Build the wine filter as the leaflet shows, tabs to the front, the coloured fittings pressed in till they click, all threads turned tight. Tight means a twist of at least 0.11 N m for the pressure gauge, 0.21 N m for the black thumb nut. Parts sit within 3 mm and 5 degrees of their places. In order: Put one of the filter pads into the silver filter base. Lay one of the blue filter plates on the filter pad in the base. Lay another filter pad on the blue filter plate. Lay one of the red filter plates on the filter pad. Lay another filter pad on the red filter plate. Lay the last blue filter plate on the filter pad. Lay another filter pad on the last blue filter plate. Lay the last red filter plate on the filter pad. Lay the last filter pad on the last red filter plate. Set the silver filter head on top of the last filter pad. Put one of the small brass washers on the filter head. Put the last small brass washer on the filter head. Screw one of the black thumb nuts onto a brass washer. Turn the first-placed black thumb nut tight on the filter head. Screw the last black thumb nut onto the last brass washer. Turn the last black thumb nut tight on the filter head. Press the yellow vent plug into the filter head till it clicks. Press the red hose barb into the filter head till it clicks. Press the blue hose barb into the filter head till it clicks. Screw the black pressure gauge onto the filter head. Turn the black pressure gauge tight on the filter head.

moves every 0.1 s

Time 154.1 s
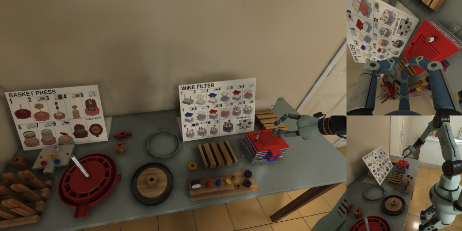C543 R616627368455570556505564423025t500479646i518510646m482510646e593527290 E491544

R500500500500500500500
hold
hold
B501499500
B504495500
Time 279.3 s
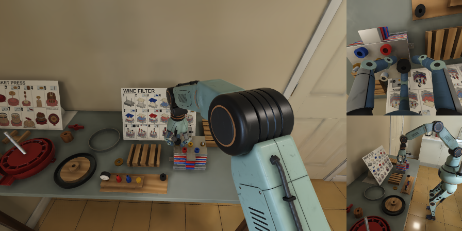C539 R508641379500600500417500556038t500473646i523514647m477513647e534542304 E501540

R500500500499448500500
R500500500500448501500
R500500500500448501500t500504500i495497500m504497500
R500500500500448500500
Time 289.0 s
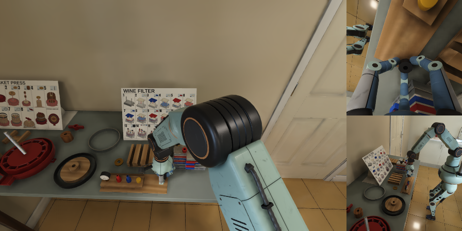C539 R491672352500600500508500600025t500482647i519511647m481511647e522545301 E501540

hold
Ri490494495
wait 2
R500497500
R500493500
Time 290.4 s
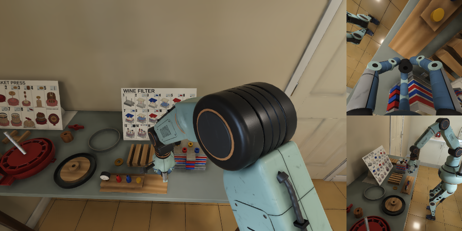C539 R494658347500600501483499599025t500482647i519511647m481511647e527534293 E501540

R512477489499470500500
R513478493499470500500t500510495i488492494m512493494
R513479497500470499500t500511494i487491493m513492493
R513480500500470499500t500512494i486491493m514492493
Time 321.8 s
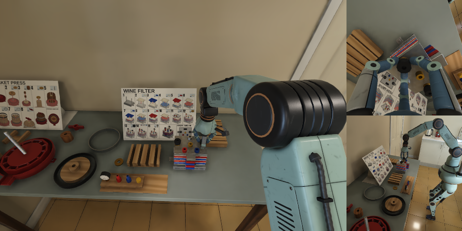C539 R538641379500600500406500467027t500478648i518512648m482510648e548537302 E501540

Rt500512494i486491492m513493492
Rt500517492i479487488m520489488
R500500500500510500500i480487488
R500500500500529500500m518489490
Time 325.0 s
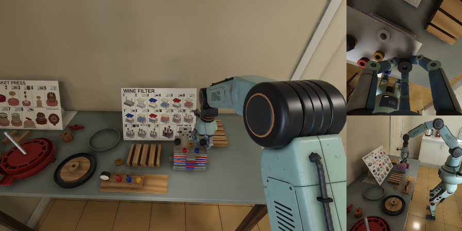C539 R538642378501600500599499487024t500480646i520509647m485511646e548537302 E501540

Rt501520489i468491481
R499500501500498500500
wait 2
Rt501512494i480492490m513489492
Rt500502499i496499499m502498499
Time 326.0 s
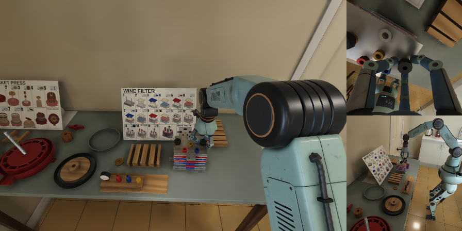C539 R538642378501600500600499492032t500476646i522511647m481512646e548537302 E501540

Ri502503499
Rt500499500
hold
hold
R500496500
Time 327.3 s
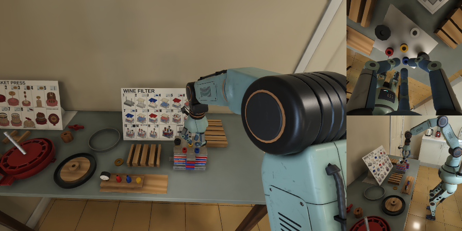C539 R523631370502600501600498505017t500482644i514508643m487507643e542530294 E501540

R444498473500486500500
R444506474499486500500m492505504
R443512476499485500500
R444520479499486501500
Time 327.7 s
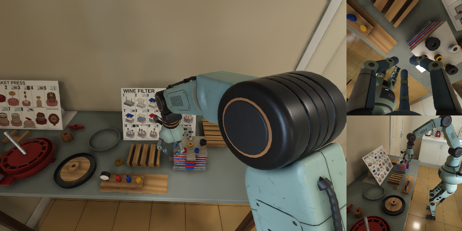C539 R499633359503600501596497527029t500477646i520511646m481512646e532529290 E501540

R446527481499486501500
R450532483499487502500
R452534484499487502500
R458532486500489502500
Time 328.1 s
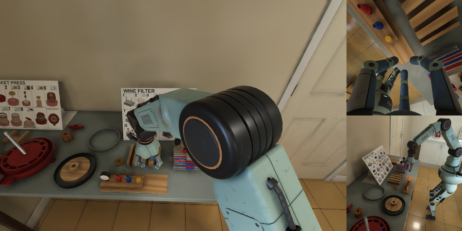C539 R476646351502600500589498545030t500477646i520511646m480512647e520537292 E501540

R465529488500491502500
R475521491500493502500
R483513494500495501500
R491507497
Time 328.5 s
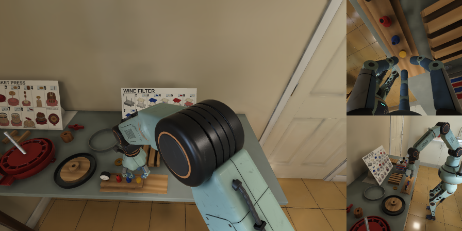C539 R464656347500600500583500555030t500477646i520511646m480512647e512543293 E501540

hold
hold
hold
hold
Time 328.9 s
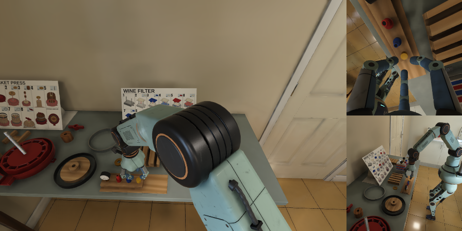C539 R464657346500600500583500555030t500477646i520511646m480512647e511544293 E501540

R500503500
R500507500
R500513500
R500517500
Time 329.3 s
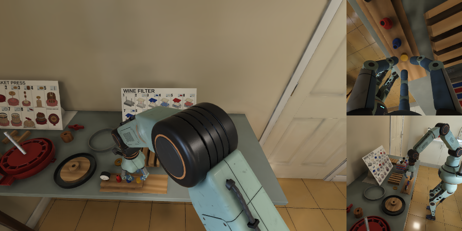C539 R464660346500600500583500555030t500477646i520511646m480512647e510545294 E501540

R500516500
R500514500
R500512500
R500510500
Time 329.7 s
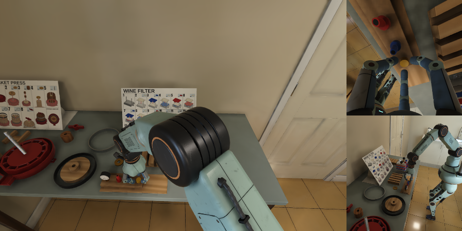C539 R463666346500600500583500555030t500477646i520511646m480512647e509548296 E501540

R500507500
R500504500
hold
Rt500504500i496498500m504497500
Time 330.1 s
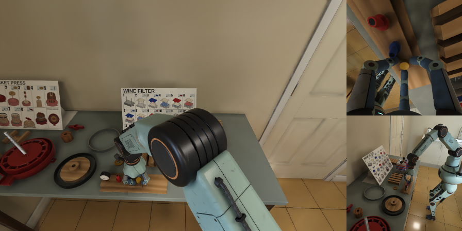C539 R463668346500600500583500555030t500477646i520511646m480512646e508550297 E501540

hold
R500501500t500504500
Rt500504500i496498500m504498500
Rt500504500i496498500m504498500
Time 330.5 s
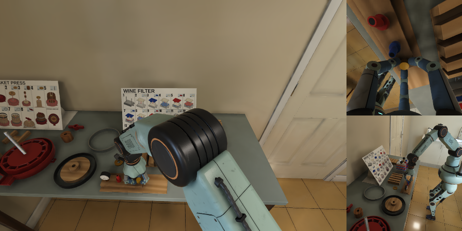C539 R464668346500600500583500555020t500482646i516509646m484509647e508550297 E501540

Rt500504500m504498500
Rt500501499i498499499m503499499
Rt500506497i491495495m509495495
Rt500511494i486492491m515492491
Rt500512494i484491491m516491491
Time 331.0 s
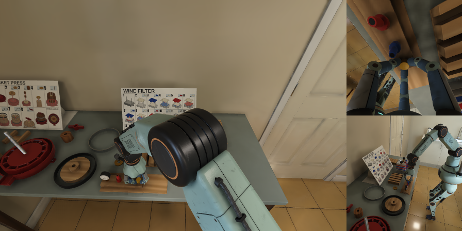C539 R464668346500600500583500555016t500484646i514508646m486508646e509550297 E501540

hold
hold
R500497500
R500494500
R500488500
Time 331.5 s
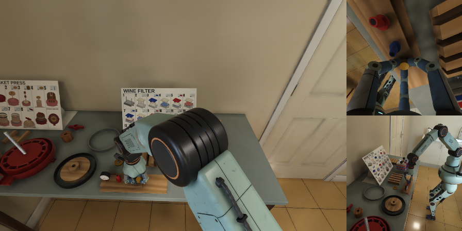C539 R464667346500600500583500555016t500484646i514508646m486508646e509549296 E501540

R501484500
R504483502500502500500
R508482504500504500500
R516479508500508500500
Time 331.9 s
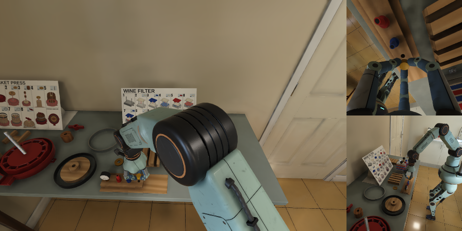C539 R465660347500600500585500553016t500484646i514508646m486508646e512545295 E501540

R523475512500512500500
R532470516499516500500
R539465519499519500500
R543462520500521500500
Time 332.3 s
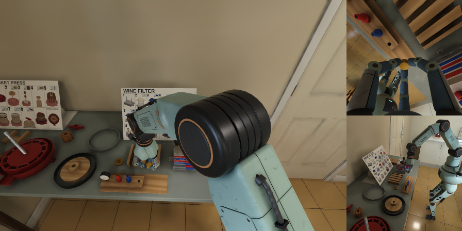C539 R479647354499600500595501532016t500484646i514508646m486508646e521537294 E501540

R545461521500523500500
R547463522500523499500
R550467523500523499500
R551476524500524500500
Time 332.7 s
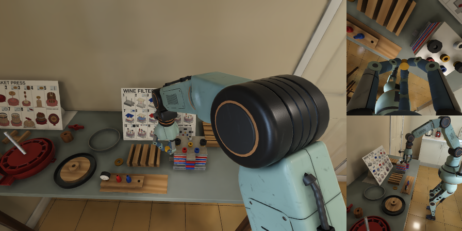C539 R499631363499600500600501498016t500484646i514508646m486508646e533531292 E501540

R552484526500525500500
R545496524500523499500
R537506522500519499500
R525511517500514499500
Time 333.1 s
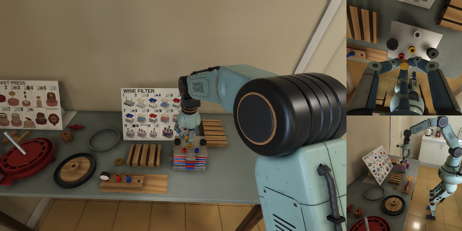C539 R519628374499600500593501464016t500484646i514508646m486508646e541532296 E501540

R515512511500510499500
R506507505
hold
hold
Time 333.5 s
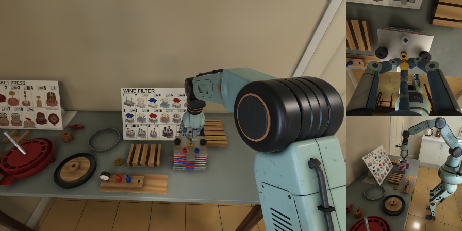C539 R523631377500600500590500456016t500484646i514508646m486508646e542534299 E501540

hold
hold
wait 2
R500501500500501500500t500519490i477486484m524487484
R500503500t500528483i467480473m533481472
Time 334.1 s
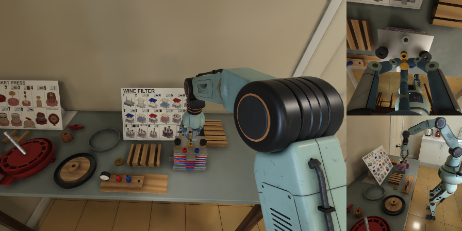C539 R523631377500600500590500456016t500484646i514508646m486508646e542534299 E501540

R500505500500500500500t500528482i466480472m534481471
R500506500i466480471
R499506501
R499505501
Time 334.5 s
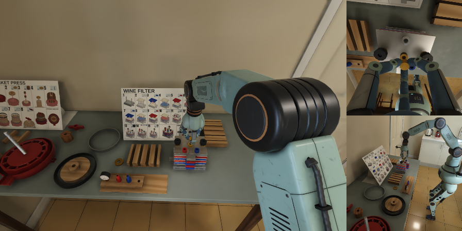C539 R523634377500600500590500456015t500485645i514508645m487508645e542535300 E501540

R499505500
R500506500
R500506500
R500505500
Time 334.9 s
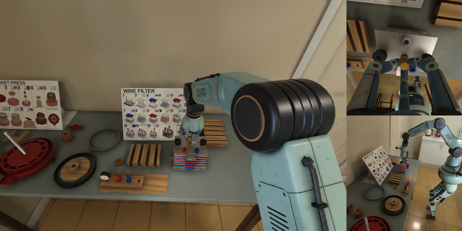C539 R523636377500600500590500456015t500485645i514508645m487508645e542536300 E501540

R500505500
R500505500
R500505500
R500506500
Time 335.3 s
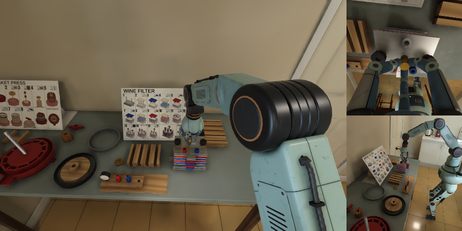C539 R523638377500600500590500456015t500485645i514508645m487508645e542537301 E501540

R500507500
R500499500
R500497500
hold
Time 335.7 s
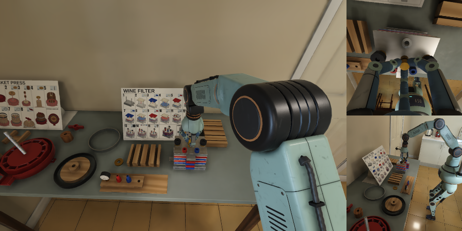C539 R523638377500600500590500456015t500485645i514508645m487508645e542537301 E501540

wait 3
R500500500
R500501500
R500502500
R500504500
R500505500
R500506500
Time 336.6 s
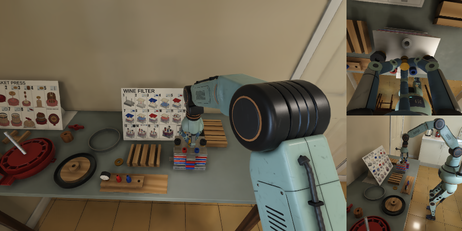C539 R523639377500600500590500456015t500485645i514508645m487508645e542537301 E501540

R500507500
R500508500
R500509500
R500509500
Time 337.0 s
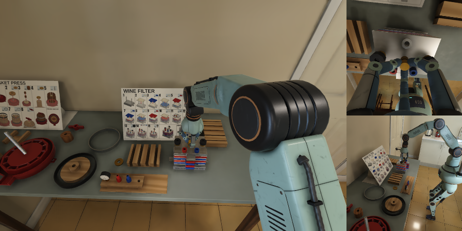C539 R523639377500600501590501456014t500485645i514508645m487508645e541537302 E501540

R500510500
R500512500
R500512500
R500511500
